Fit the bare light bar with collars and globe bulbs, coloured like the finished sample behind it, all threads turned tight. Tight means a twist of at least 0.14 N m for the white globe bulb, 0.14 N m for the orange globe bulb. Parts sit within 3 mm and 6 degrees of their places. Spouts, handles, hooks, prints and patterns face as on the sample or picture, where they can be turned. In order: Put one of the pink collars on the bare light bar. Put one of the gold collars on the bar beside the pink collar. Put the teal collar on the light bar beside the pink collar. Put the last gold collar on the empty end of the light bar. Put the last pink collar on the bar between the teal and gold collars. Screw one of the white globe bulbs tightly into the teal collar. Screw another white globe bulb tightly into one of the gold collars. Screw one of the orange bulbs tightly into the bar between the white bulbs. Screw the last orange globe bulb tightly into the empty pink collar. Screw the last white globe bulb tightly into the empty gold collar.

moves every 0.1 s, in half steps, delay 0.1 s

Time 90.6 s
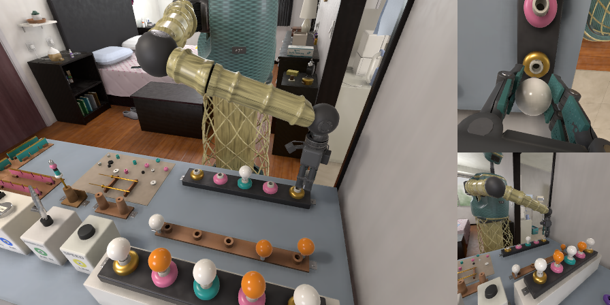C538 R563638395500600500548500588041e452543419

R498500502
R494500503
R490502503
R489502506
R491502507
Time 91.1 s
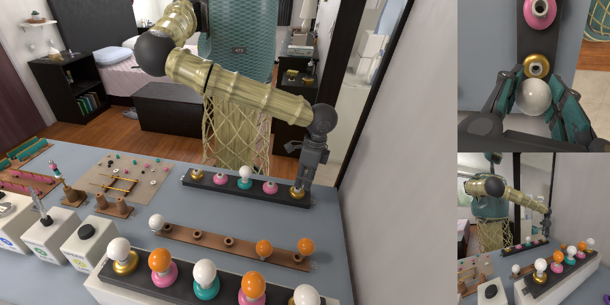C538 R562639395500600500548500588041e451543419

R491502505
R490504503
R490506503
R495508505
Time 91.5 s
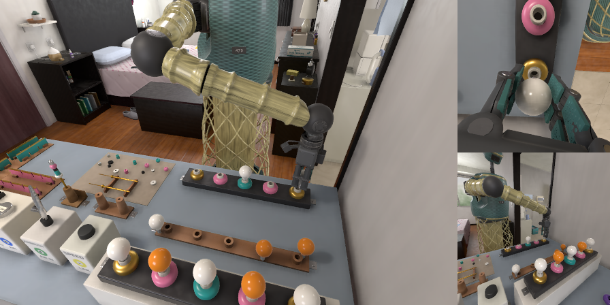C538 R560639396500600500548500588041e449543419

R499508504
R500510502
R502510502
R502510502
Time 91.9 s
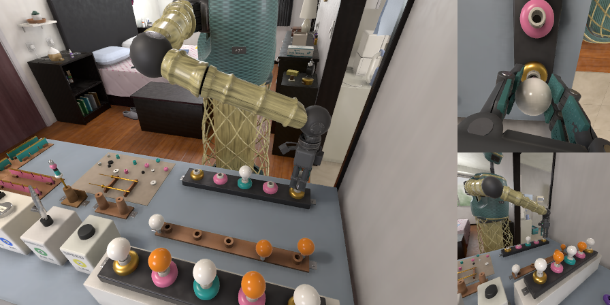C538 R559641397500600500548500588041e448544419

R502512502
R502512502
R502510502
R502500502
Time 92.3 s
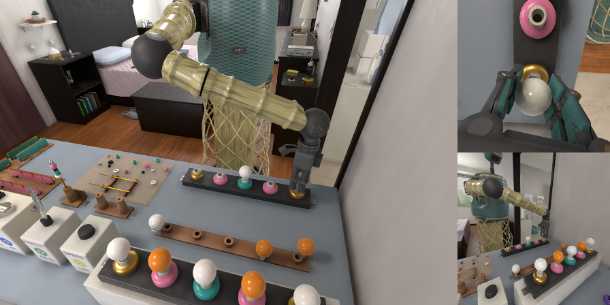C538 R559643397499600499548501588041e449545419

hold
hold
hold
hold
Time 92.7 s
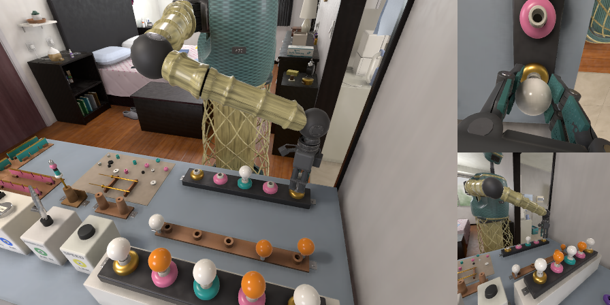C538 R559643397499600499548501588041e449544419

hold
R502500502504522497500
R502500502504548497500
R504500501504576497500
